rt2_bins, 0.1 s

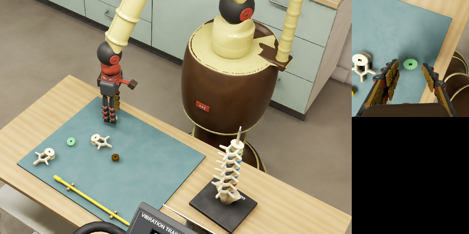R 481 -216 51, -1 0 -100, -95 -31 1, 54. Base. Camera 1500 678 1417, -60 -37 -72, -57 82 5

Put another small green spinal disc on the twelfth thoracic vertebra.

0 128 128 124 128 128 128 150 128 128 128
